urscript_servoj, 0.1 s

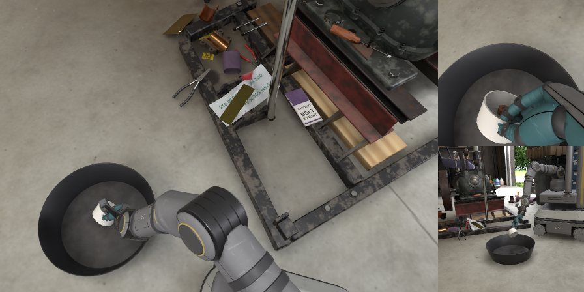R joints -52 71 20 86 -140 13 -130, 246 530 184, -33 78 -54, 75 -13 -65, 0, tips 15 41 103, 21 49 106, 4 58 104. Torso joints 25. Camera 90 177 1084, 46 10 -88, 26 -97 2
servoj([-0.8994, 1.2362, 0.3444, 1.4950, -2.4466, 0.2201, -2.2721])
rq_move(255)
set_thumb([0.015, 0.041, 0.103])
set_index([0.021, 0.049, 0.106])
set_middle([0.004, 0.058, 0.104])
set_torso([0.025])

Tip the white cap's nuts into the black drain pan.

servoj([-0.8327, 1.2553, 0.4065, 1.4927, -2.4855, 0.2096, -2.2511])
set_thumb([0.018, 0.057, 0.095])
set_index([0.016, 0.030, 0.097])
set_middle([0.003, 0.058, 0.104])
